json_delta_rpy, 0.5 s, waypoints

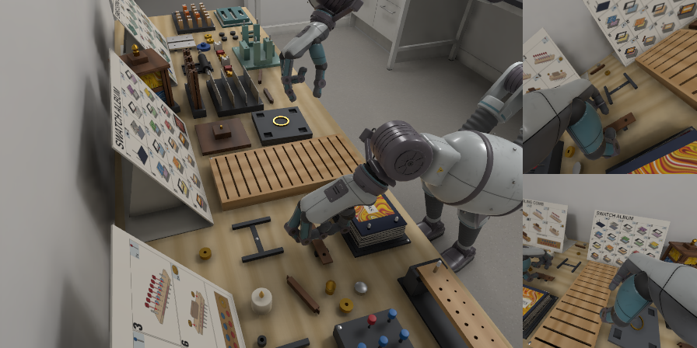R 776 -104 173, 8 42 -91, 98 -18 0, 27, tips 21 25 153, 22 91 155, 9 54 93. L 928 217 36, 1 0 -100, -98 18 -1, 20, tips 24 -30 133, 25 -86 135, 8 -54 93. Base. Camera 1245 590 650, -33 -66 -67, -89 45 -1

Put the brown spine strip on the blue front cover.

{"right": {"position": {"x": -0.1, "y": 0.0, "z": 0.0}, "thumb": {"thumb_x": 0.2, "thumb_y": 0.3, "thumb_z": 0.0}, "index": {"index_x": 0.1, "index_y": -0.6, "index_z": 0.0}, "middle": {"middle_x": 0.0, "middle_y": 0.0, "middle_z": -0.1}}, "left": {"position": {"x": -3.7, "y": 0.8, "z": -29.9}, "rotation": {"roll": 0.0, "pitch": 0.0, "yaw": 1.5}, "grip": 0.17, "thumb": {"thumb_x": -0.1, "thumb_y": 0.0, "thumb_z": -0.4}, "index": {"index_x": 0.0, "index_y": -0.2, "index_z": 0.1}, "middle": {"middle_x": 0.5, "middle_y": 0.1, "middle_z": 0.0}}, "base": {"forward": 0.0, "left": -0.2, "turn_left": 0.0}}
